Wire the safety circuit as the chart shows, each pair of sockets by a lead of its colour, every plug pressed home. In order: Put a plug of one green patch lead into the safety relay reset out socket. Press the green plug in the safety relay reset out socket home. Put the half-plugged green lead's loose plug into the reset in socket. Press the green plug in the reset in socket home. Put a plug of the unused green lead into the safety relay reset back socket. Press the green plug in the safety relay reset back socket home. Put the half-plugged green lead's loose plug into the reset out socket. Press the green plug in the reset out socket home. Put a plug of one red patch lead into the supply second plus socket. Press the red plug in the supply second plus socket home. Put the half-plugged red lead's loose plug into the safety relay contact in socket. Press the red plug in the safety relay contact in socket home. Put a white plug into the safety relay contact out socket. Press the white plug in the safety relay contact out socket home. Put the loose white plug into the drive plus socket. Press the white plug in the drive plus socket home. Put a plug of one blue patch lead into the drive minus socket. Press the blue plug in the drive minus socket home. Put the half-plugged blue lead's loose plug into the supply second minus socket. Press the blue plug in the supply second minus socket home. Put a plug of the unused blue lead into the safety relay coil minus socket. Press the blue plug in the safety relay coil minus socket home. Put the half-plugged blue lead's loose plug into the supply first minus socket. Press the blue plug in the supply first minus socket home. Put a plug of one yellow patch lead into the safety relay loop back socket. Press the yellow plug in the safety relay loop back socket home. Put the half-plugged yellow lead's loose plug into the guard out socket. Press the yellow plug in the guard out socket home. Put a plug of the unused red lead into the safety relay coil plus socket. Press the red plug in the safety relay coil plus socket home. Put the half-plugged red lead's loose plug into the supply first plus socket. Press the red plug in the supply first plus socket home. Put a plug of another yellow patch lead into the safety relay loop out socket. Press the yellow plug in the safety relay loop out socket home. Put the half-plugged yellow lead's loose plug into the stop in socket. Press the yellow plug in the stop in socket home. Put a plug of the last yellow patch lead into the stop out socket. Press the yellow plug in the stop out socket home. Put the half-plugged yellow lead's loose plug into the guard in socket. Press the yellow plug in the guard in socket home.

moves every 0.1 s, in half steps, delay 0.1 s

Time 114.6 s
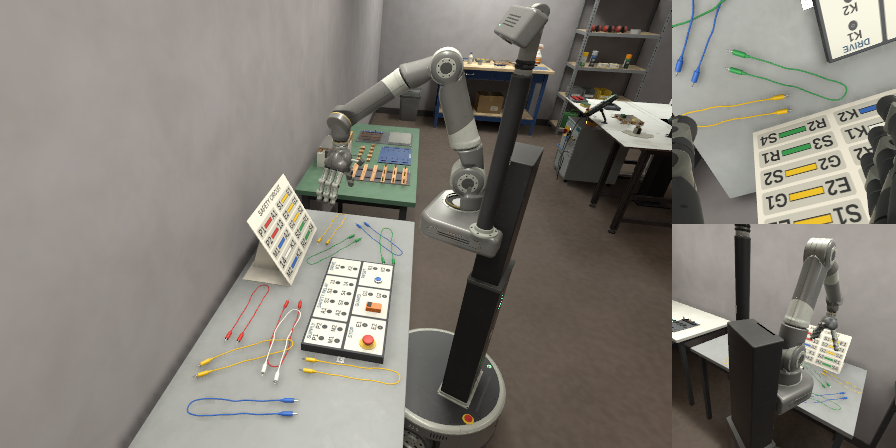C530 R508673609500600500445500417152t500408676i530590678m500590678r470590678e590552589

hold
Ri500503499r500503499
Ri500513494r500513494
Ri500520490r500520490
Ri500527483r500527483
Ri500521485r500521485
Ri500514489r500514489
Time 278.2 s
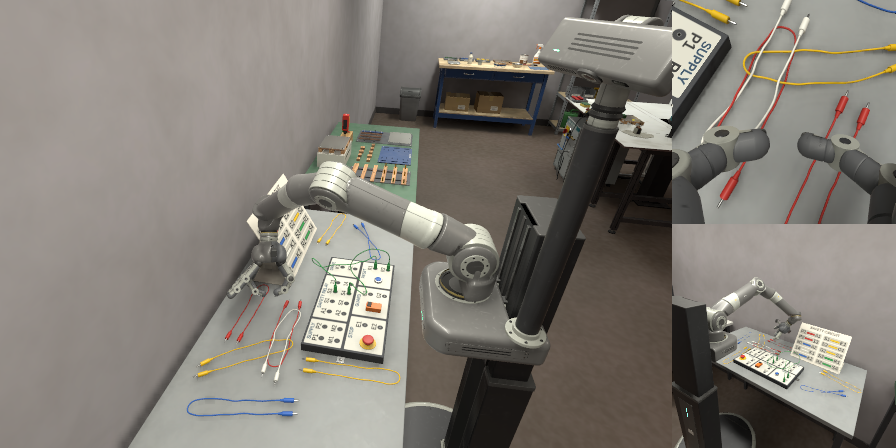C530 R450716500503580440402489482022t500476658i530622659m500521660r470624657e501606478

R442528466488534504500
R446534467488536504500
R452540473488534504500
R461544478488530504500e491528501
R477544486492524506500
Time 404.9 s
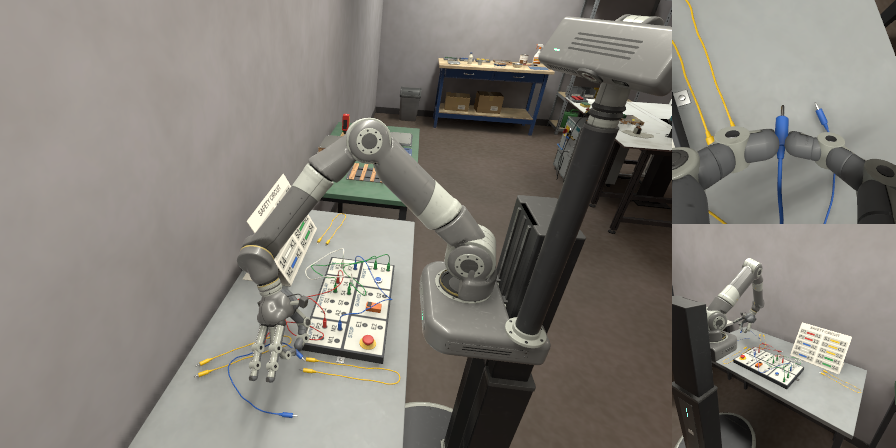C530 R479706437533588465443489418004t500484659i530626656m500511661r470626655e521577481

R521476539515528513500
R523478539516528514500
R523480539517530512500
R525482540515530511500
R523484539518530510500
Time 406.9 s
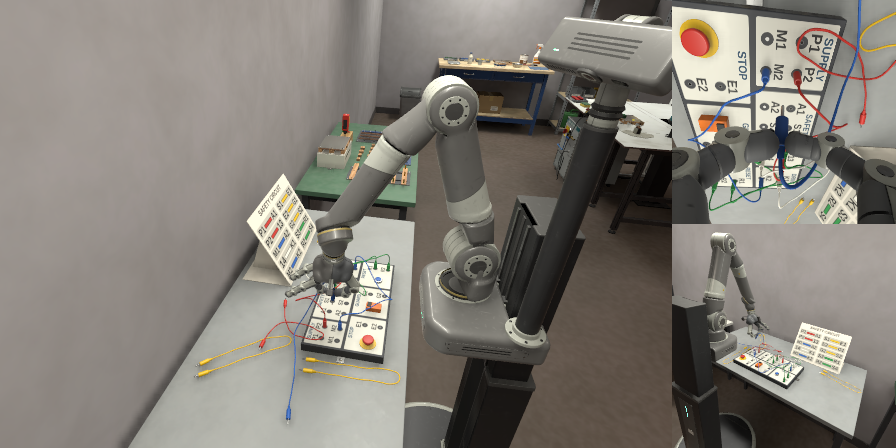C530 R503697484502596528402497517004t500484659i530626656m500511661r470626655e560550461

R518514542522530491500
R518520540522530491500
R519524538520530490500
R517526537519528487500
R514532534517528487500
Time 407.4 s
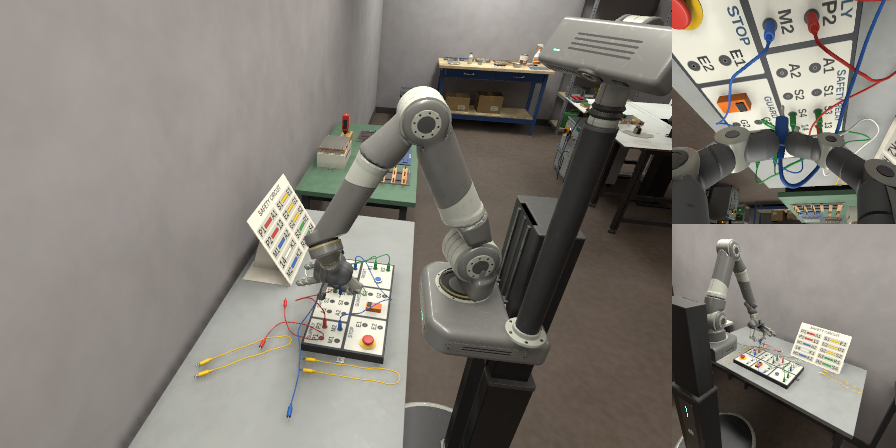C530 R509703497523587544412499547004t500484659i530626656m500511661r470626655e543558458

R511540529517530487500
R508546522517528487500
R504556512512520489500e426560500
R501564504506512494500
R501560503503506497500
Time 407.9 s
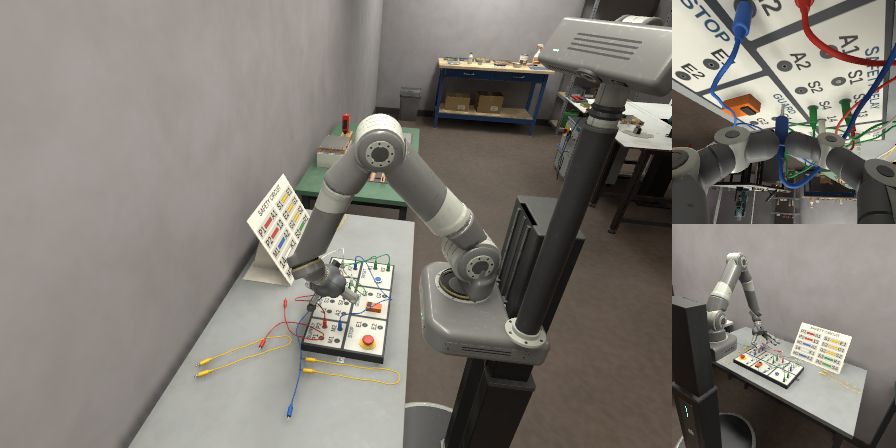C530 R512715502542578547424501565004t500484659i530626656m500511661r470626655e525570457

R501548498500502500500
R501526498
hold
hold
hold
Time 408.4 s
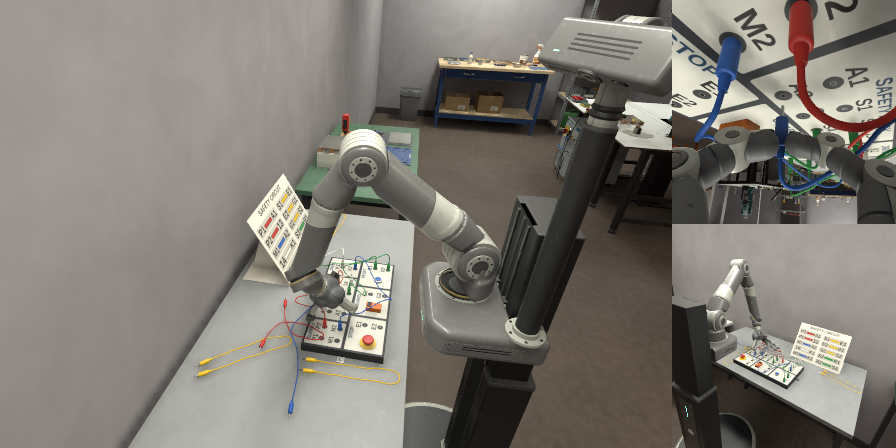C530 R512724502543577547426501567004t500484659i530626656m500511661r470626655e517579457

hold
R499506497502500501500
R499510497
R499512497503500499500
R500510500
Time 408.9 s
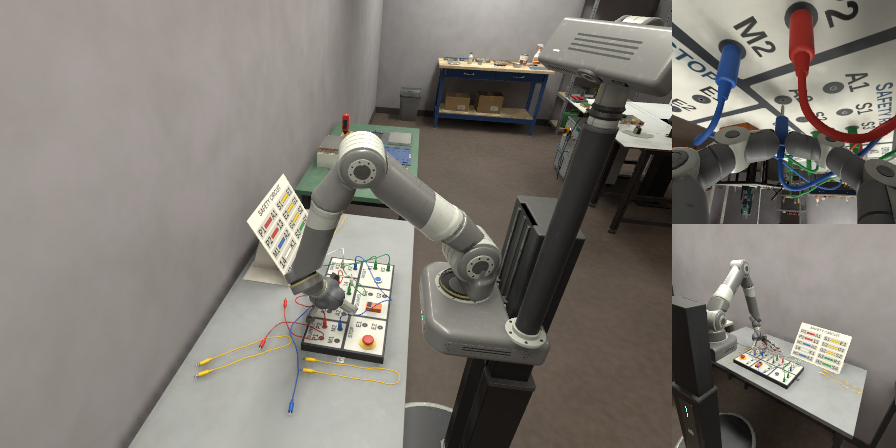C530 R511725502543577547426500567004t500484659i530626656m500511661r470626655e516579456

R499510502
R500510500
R500510500
R500510500
hold
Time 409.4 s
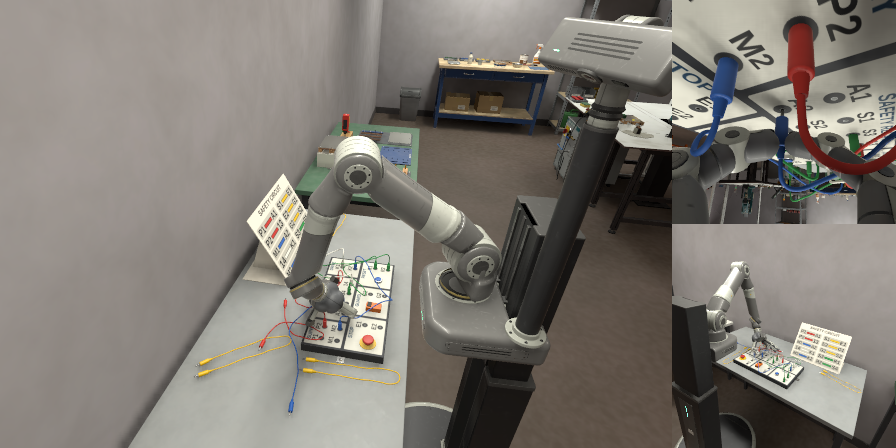C530 R511728502543576548426500567004t500484659i530626656m500511661r470626655e514582456

hold
hold
Rt500495500i500499501m500509499r500499502
Rt500494499m500511498
Rt500493499m500512498
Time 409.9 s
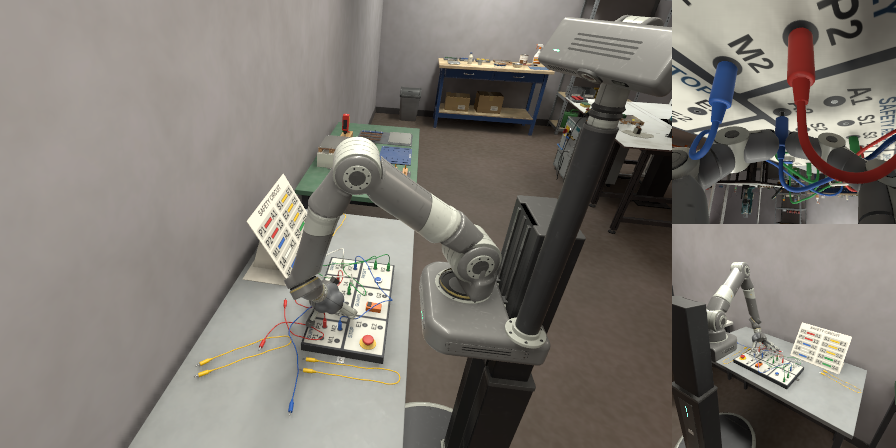C530 R511728502543577548426500567007t500483658i530625656m500513660r470626655e513583456

Rt500496500m500505500
Rt500499500m500500501
Rt500501500m500498501
R502498501494500506500
R503494503482500515500
R504490506475500523500
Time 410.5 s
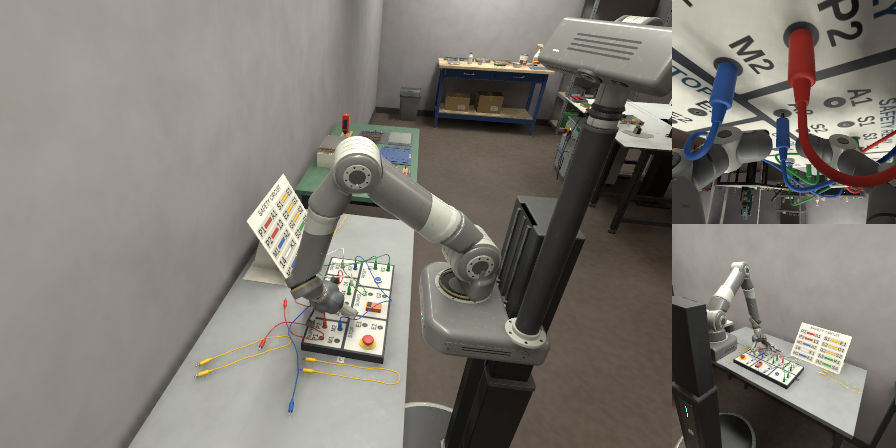C530 R512728502542578546426500567018t500478657i530625657m500520660r470625657e514581457

R504490506473500525500
R503492503473500525500
R503494505473500525500
R504492506473500525500
R506492506473500525500
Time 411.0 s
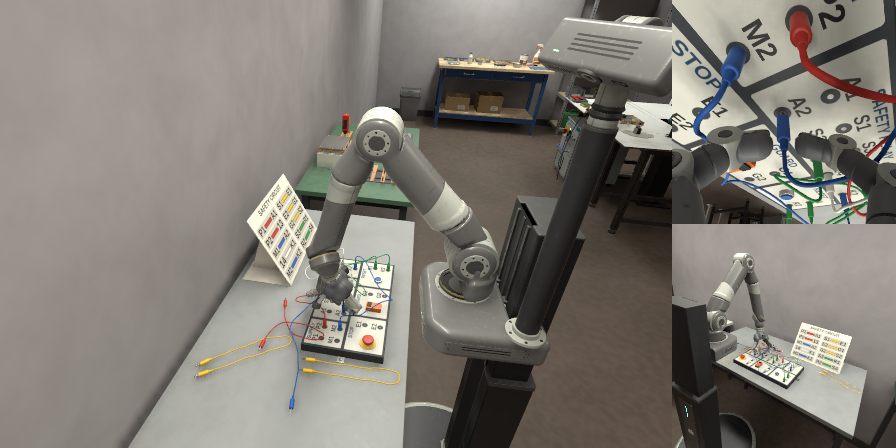C530 R512727502522594525425500566017t500479657i530625657m500519660r470625657e528568472

R504494506479500518500
R501498503489500509500
hold
hold
hold
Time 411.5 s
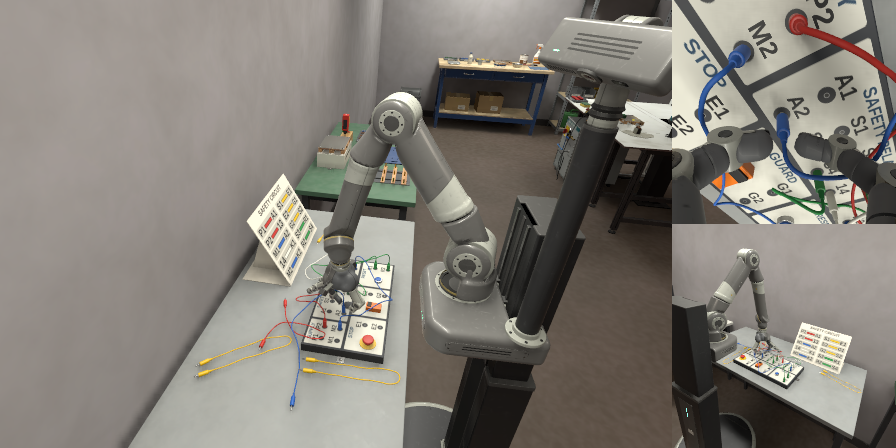C530 R512726503509599511425500566017t500479657i530625657m500519660r470625657e537564484

hold
Rt500504500m500495500
hold
Rm500495500
Rt500504500m500495500
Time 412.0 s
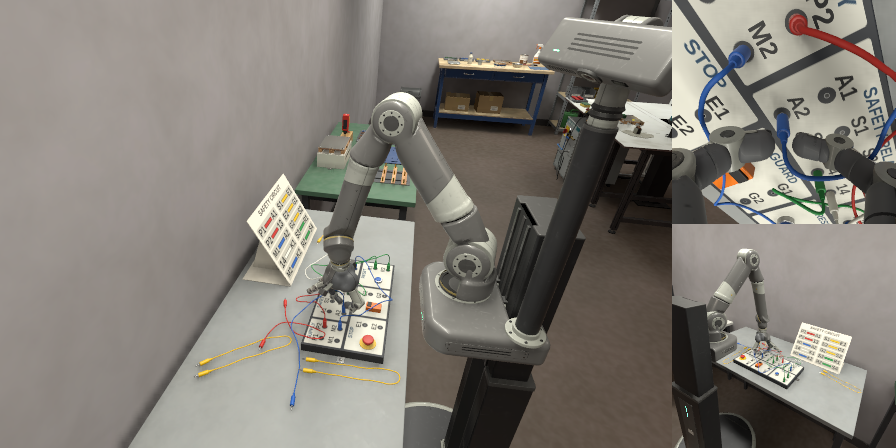C530 R512726503509599510425500566010t500482657i530625657m500515660r470625657e537564484

Rm500495500
Rt500503500m500495500
Rt500504500m500495500
Rt500500499m500499500
Rt500509495i500496503m500486491r500498502
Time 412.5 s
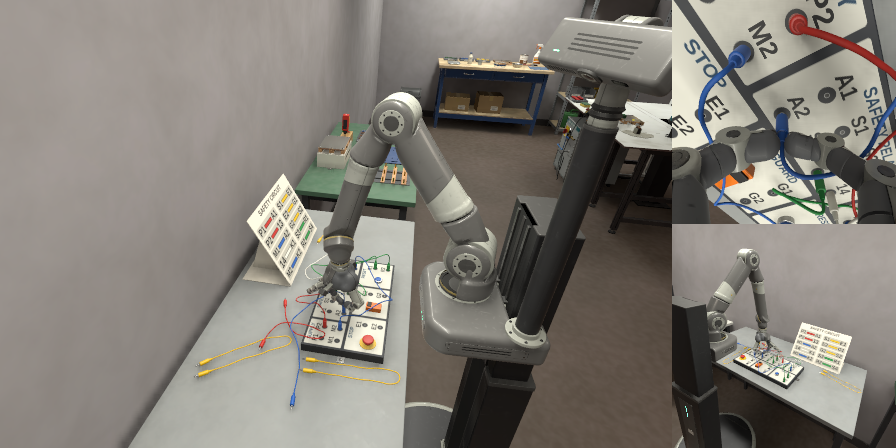C530 R512726503509599510425500566002t500485658i530625657m500510660r470625657e537564484

Rt500517489i500493506m500473480r500494505
Rt500523484i500493506m500466471r500492507
Ri500492506r500492506
R500504500i500492506m500465471r500492506
R500512500t500523484i500492506r500492506
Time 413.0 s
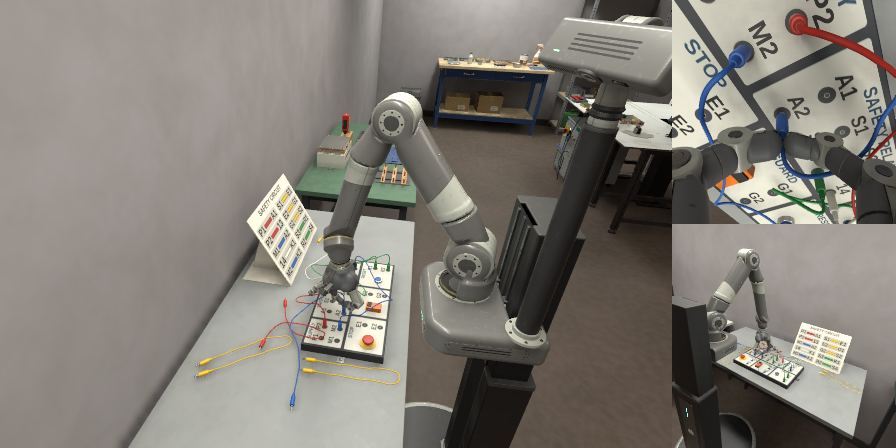C530 R512725503509599510425500566000t500486658i530617664m500510660r470617663e538564484

R500518500500502500500i500492505r500492505
R502522501i500492505r500492505
R502526501i500492505r500494504
R500532500i500492504r500493504
R500534500
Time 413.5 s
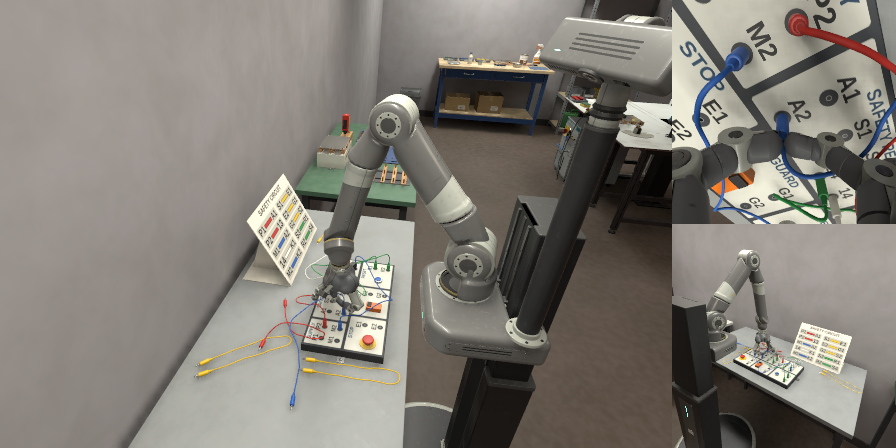C530 R513727503509599510426500567001t500486657i530603673m500510659r470605672e535566484

Ri500496502m500464473r500498501
Rt500523486i500495502r500498501
hold
hold
R500516500500500500500t500520488i500502499m500468478r500501499
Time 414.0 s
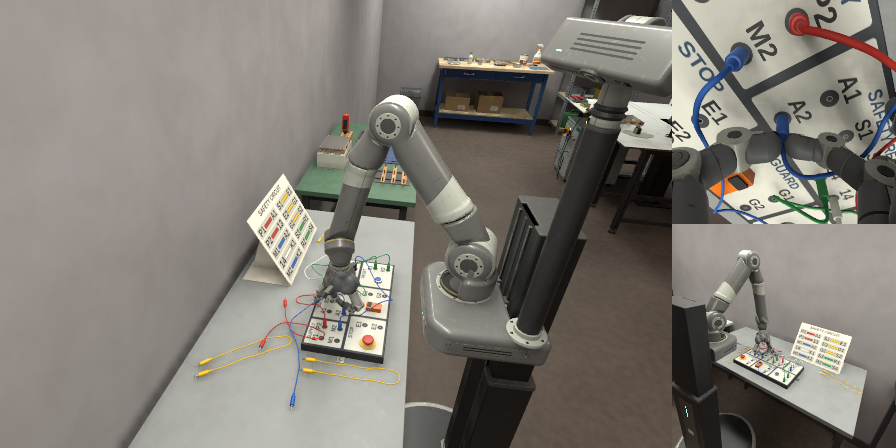C530 R513728503509599510426499567001t500486656i530595676m500511658r470600674e535566484

R502504501t500509495i500514493m500483490r500511493
R502502501t500495500i500526484m500504499r500520486
R502498501t500491501i500521486m500512501r500521485
R500470500t500489502i500515488m500514502
R497438497497500501500i500509493m500511502r500508494
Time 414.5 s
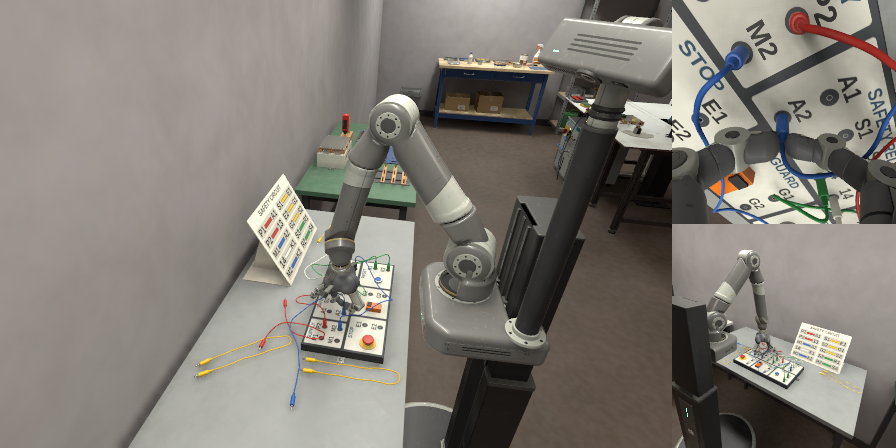C530 R513728503509599510426500567007t500483657i530616664m500513658r470617663e536565484

R490432480486492504500t500497500m500507501e569460502
R479442457475484504500m500503501
R467458442470480507500m500499500
R461472434470480509500m500497500
R461484428470482509500
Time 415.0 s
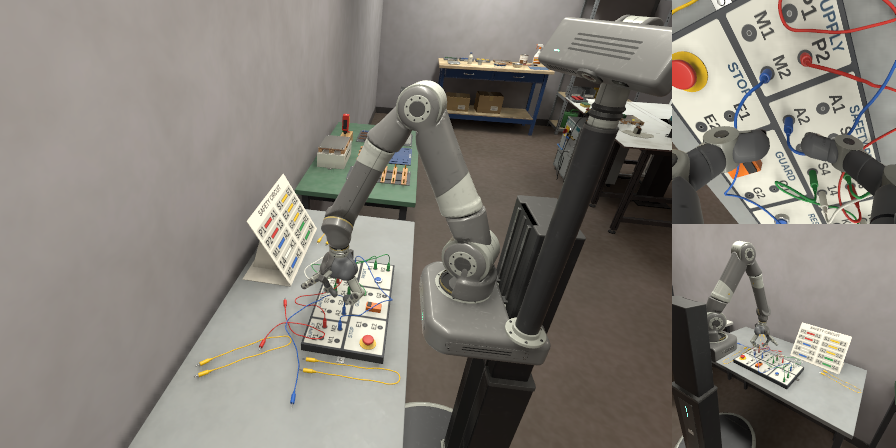C530 R508712494504600496419506558025t500476657i530625656m500524660r470625657e552557486

R460490425471482511500
R457496427470482513500
R457500427470482513500
R460506425470482513500
R460510425470482515500
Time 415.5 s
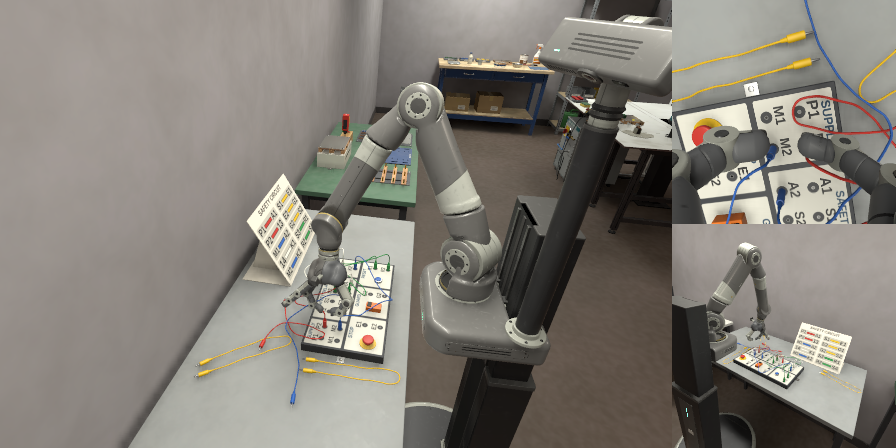C530 R496709471497595468408510539022t500476657i530625657m500522660r470625657e551562499

R460512425471482518500
R459516427471484518500
R459522427470484520500
R460528430472484520500
R463536435474486521500
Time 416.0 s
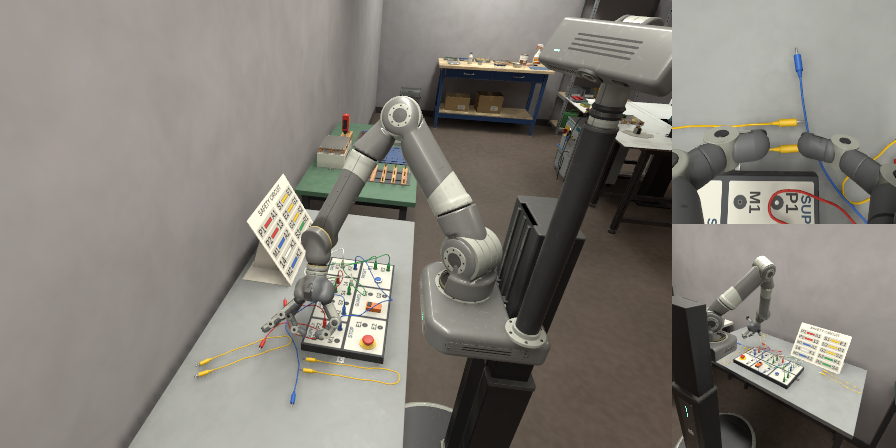C530 R486713452492584446403504522022t500476657i530625657m500522660r470625657e545575515

R467542436474488521500
R472550446474490521500
R478558459477490520500
R486554474482492517500
R494544487487496513500
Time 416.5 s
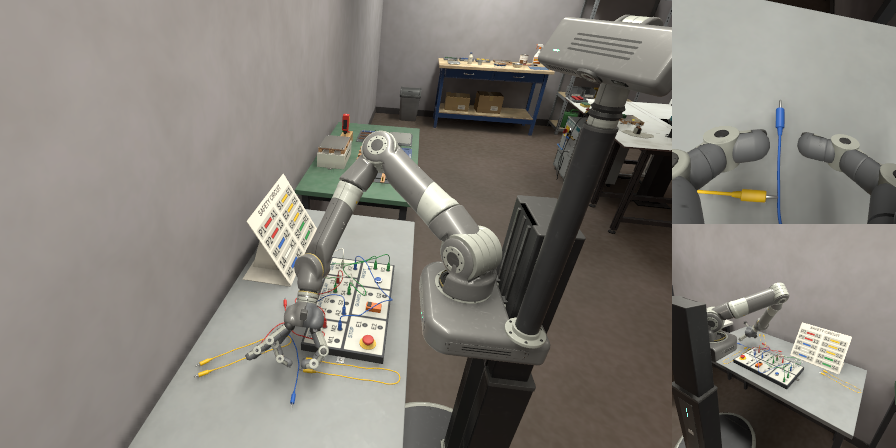C530 R477725436486567427401490510022t500476657i530625657m500522660r470625657e536607535

R499526496494498506500
R500508500497500503500
hold
hold
R500516487
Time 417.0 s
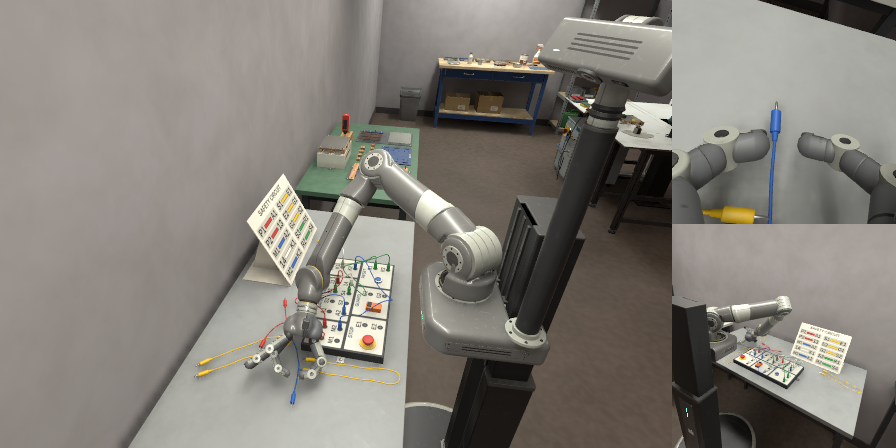C530 R476731435484561422402484508022t500476657i530625657m500522660r470625657e537621540

R498532474501500498500
R499534472
R499530477
R499524483
R500518487500500500500
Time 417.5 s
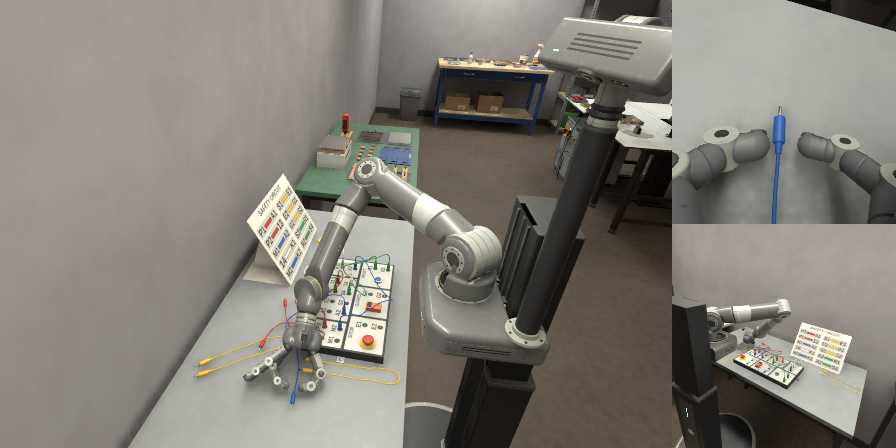C530 R476738429485561422401485508022t500476657i530625657m500522660r470625657e532627538

R500514494
R501508498
R500504500t500500501
hold
hold
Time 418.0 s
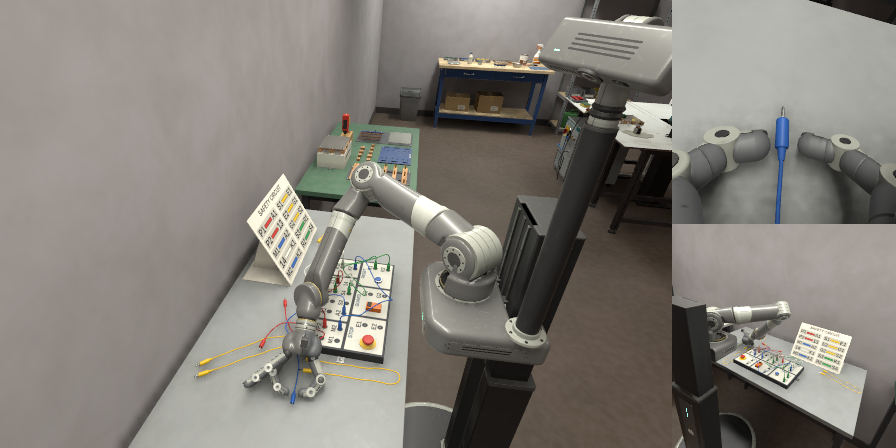C530 R476740427485561422401486508022t500477657i530625657m500522660r470625657e530630537

Rt500504501m500495500
hold
Rm500495500
Rt500504500m500495500
Rm500495500
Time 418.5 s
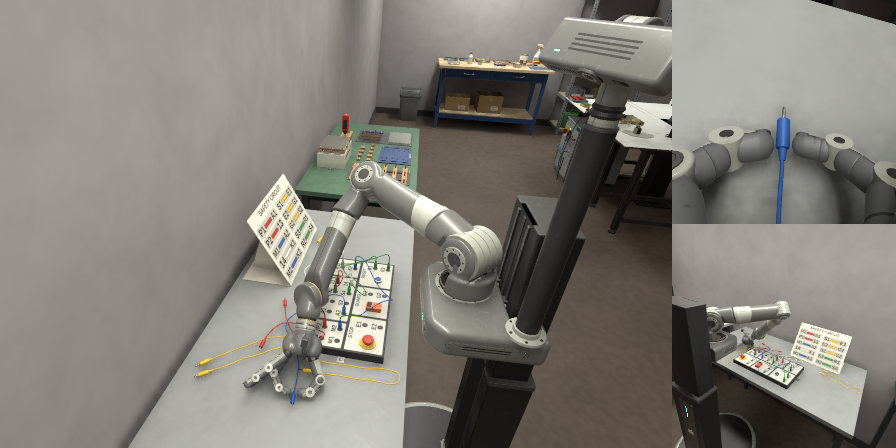C530 R476740427485561422401486508012t500480658i530625657m500516660r470625657e530630537

Rt500504500m500495500
Rt500504500m500495500
Rt500504500m500495500
Rt500499500m500499499
Rt500507495i500498502m500486491r500498502
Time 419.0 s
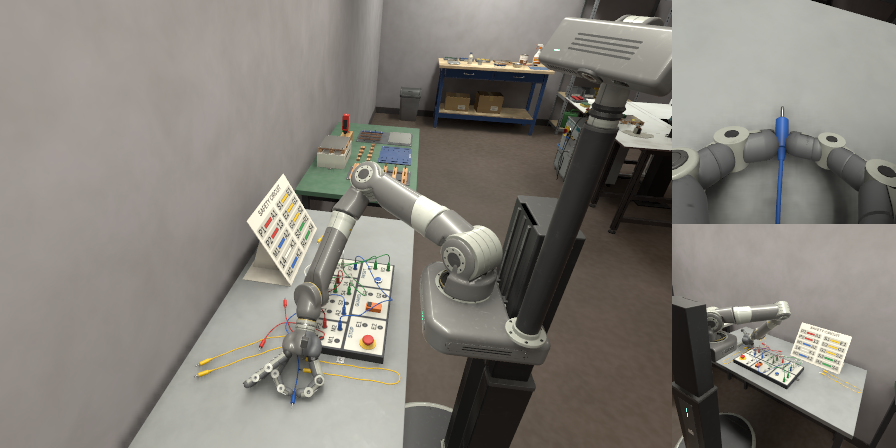C530 R476740427485561422401486508005t500483658i530625657m500511661r470625657e530630537

Rt500516489i500494505m500474480r500494505
Rt500522484i500491508m500466471r500491508
R500500500i500492507
R500494500t500523484i500492506m500464471r500492506
R501482498i500492506r500492507
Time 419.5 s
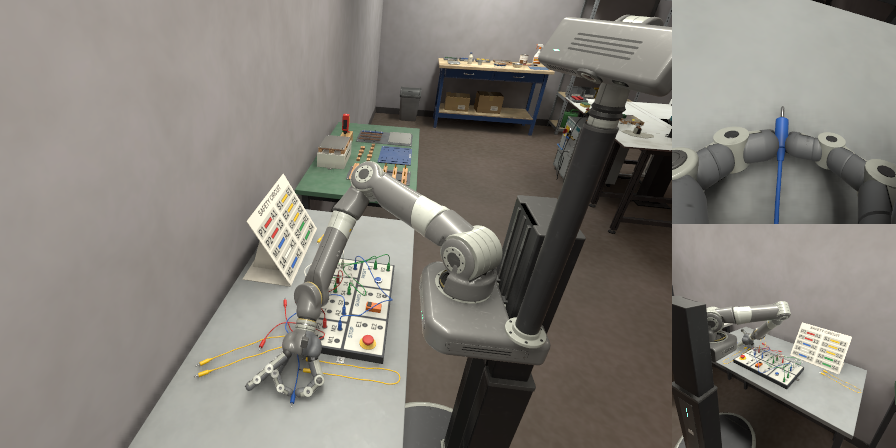C530 R476740428484561423401485508005t500483658i530617664m500511660r470620661e531630537

R503468499i500494504r500492506
R500460500m500466472r500492505
R500456500t500520487i500497502m500470477r500492505
R500466500t500516489i500497502m500474481r500492505
R500484500t500513492m500479485r500492505
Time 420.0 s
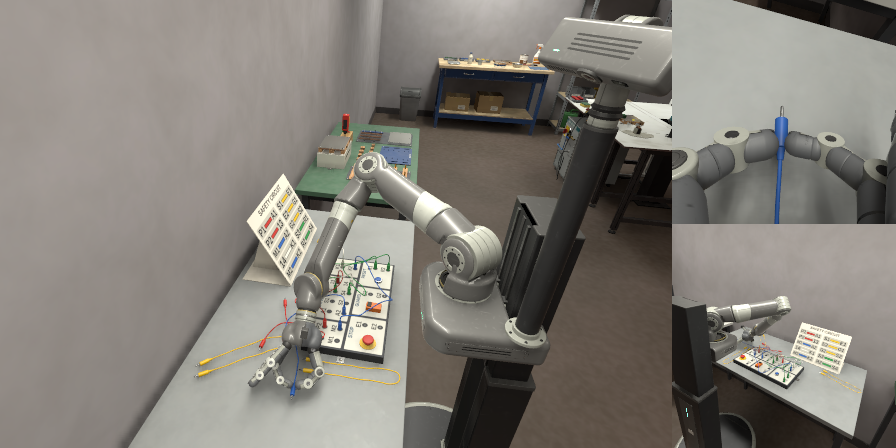C530 R476731427485561422401485508004t500483658i530604673m500511661r470607670e533622537

Rt500512493i500501499m500481487r500492505
Ri500503498
hold
Ri500509494r500515490
Rr500519488
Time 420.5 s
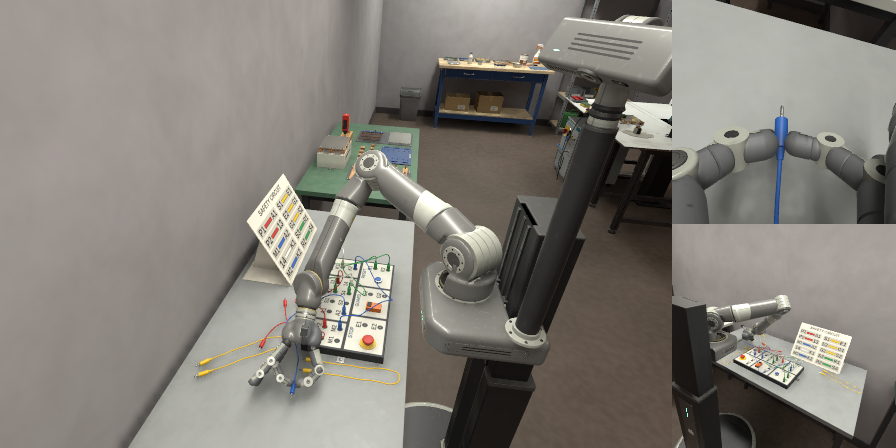C530 R476730427485561422401485508004t500483659i530603673m500510661r470599675e533620537

Ri500509494r500519487
Ri500508494r500516487
Ri500509494
Ri500509493
hold
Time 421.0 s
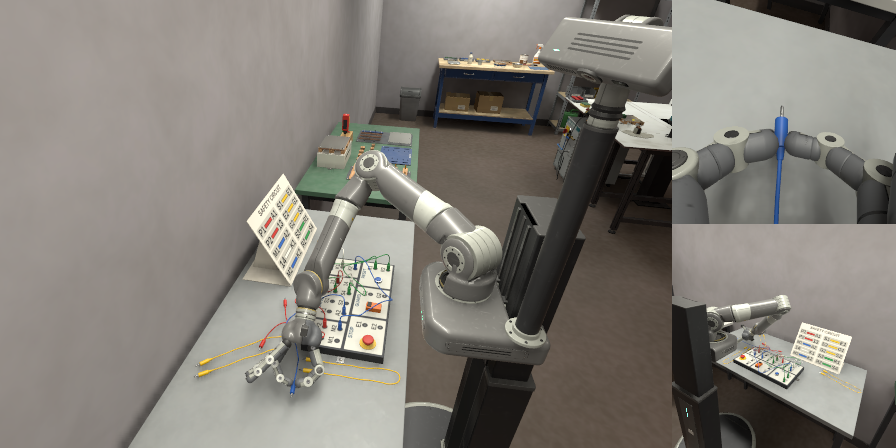C530 R476730427485561422401485508004t500483659i530612668m500510661r470623659e533620537

hold
hold
hold
R500478500511502493500
R500458500519502487500
R502448501526504486500e484372421
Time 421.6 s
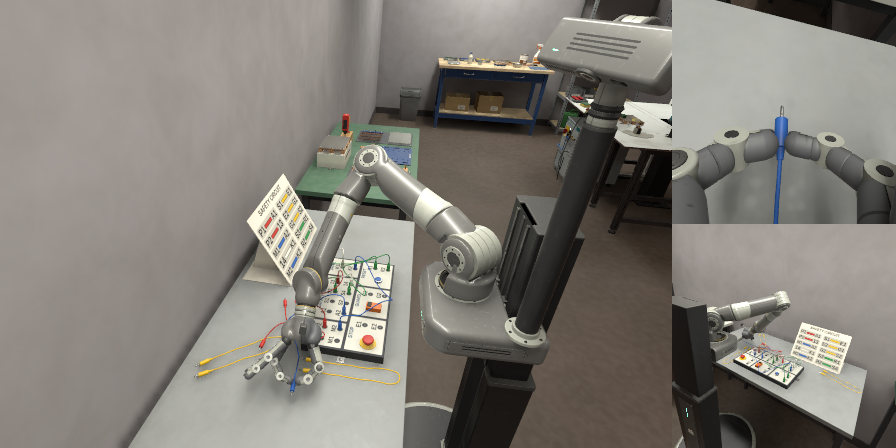C530 R476726428486565426401488508004t500483659i530616664m500510661r470624658e532615534

R504444506528504484500e496372412
R509442511529504482500e508378408
R510444514529506482500e517386400
R515446518529506482500e525394394
R517448525531506483500e533404391
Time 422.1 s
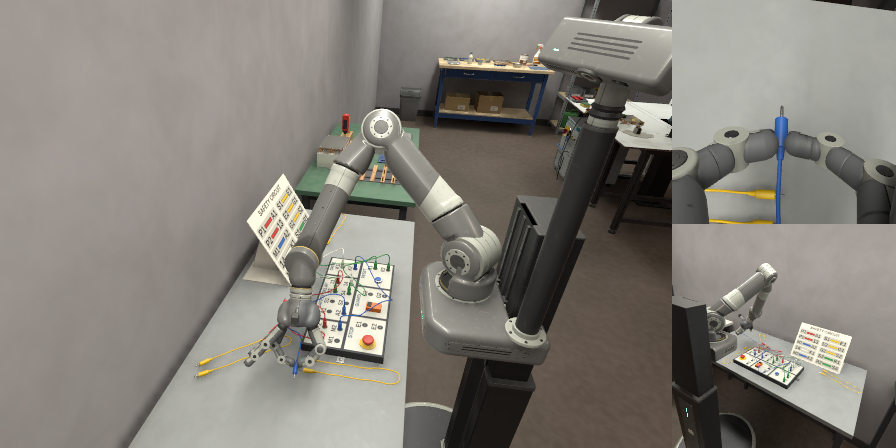C530 R479712431495584446401501512004t500483659i530616664m500510661r470624658e532581511

R520452530533508484500e536420394
R523458533533508484500e537436403
R525464538533508484500e532450416
R526468541533508484500
R530476544534508486500
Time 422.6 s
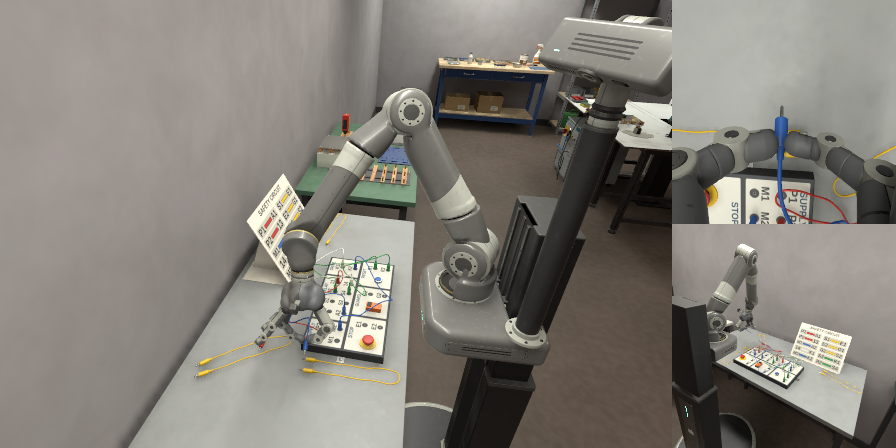C530 R486699442506597477404512524004t500483659i530616664m500510661r470624658e544559480

R531482546534508486500
R531488546534506486500
R530494548534506486500
R532500549536508487500
R533506547535508489500
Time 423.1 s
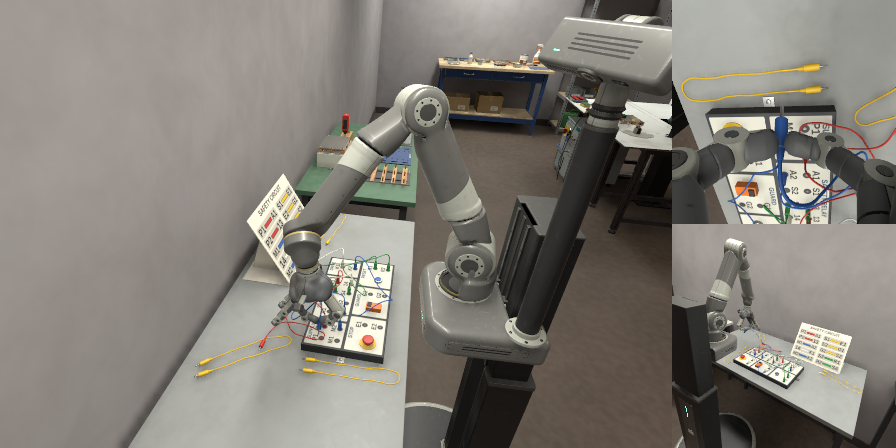C530 R494696454515599504407513535004t500483659i530616664m500510661r470624658e548555471

R533514547535508489500
R531522546535508489500
R528532543537508489500
R527540539537506489500
R522548529537506491500
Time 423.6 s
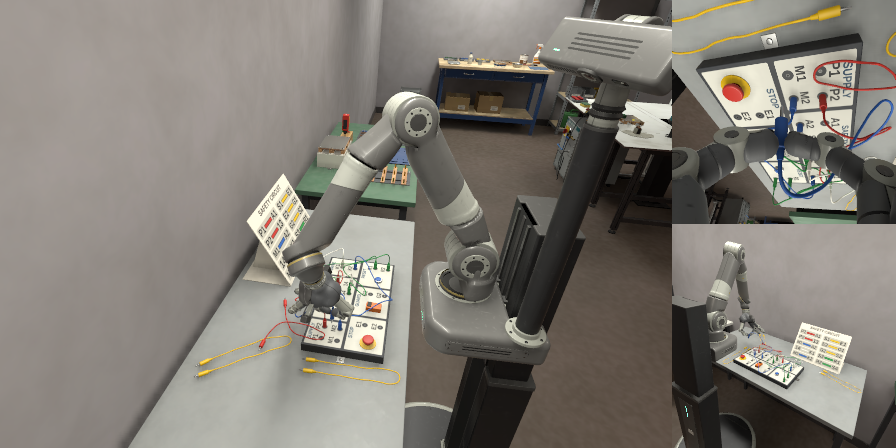C530 R502701467526590534412508546004t500483659i530616664m500510661r470624658e541558464

R516556520536506493500
R508566513530504493500
R504574506518502496500e427568471
R504568501509500499500e442558483
R504554501504500499500e460544489
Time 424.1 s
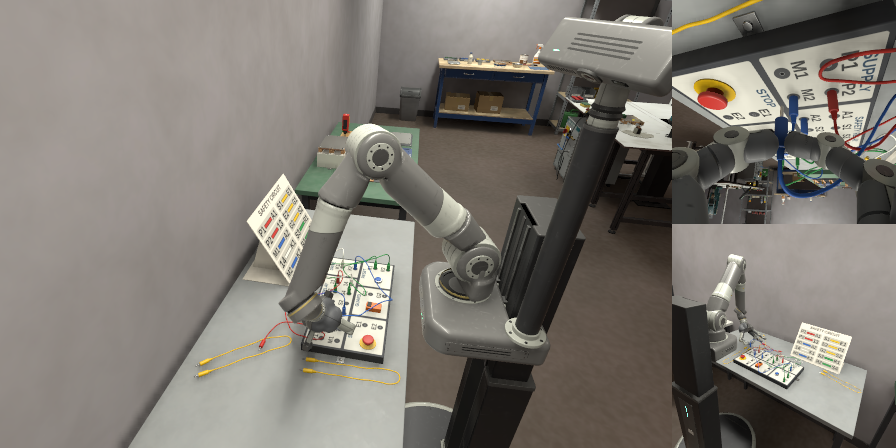C530 R505718472533577554414500552004t500483659i530616664m500510661r470624658e522574454

R502534501
R500514500
hold
hold
R503502499
